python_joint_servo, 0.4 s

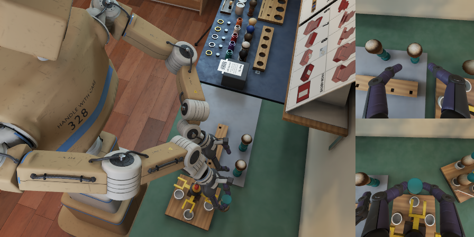R joints 88 -12 -122 53 -51 -18 -109, 578 -47 146, 59 -1 -81, -2 -100 0, 27, tips 0 -22 145, 0 22 146. L joints 65 9 -87 73 -51 -61 -131, 549 114 111, 67 10 -74, 16 -99 1, 56, tips 0 37 146, 0 -36 147. Torso joints 595. Base. Camera 506 -417 1151, -16 52 -84, 95 33 2
right.servo_j([1.543, -0.208, -2.132, 0.931, -0.890, -0.309, -1.905])
right.gripper.move(0.027)
right.move_thumb(0.000, -0.022, 0.145)
right.move_index(0.000, 0.022, 0.146)
left.servo_j([1.131, 0.159, -1.522, 1.271, -0.887, -1.066, -2.285])
left.gripper.move(0.056)
left.move_thumb(0.000, 0.037, 0.146)
left.move_index(0.000, -0.036, 0.147)
torso.move(0.595)
base.move(0.000, 0.000, 0.000)

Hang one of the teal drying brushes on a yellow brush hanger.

right.servo_j([1.537, -0.204, -2.127, 0.935, -0.888, -0.321, -1.907])
right.gripper.move(0.012)
right.move_thumb(0.000, 0.009, 0.131)
right.move_index(0.000, -0.020, 0.123)
left.servo_j([1.129, 0.152, -1.514, 1.256, -0.900, -1.064, -2.288])
left.move_index(0.000, -0.037, 0.146)
torso.move(0.594)
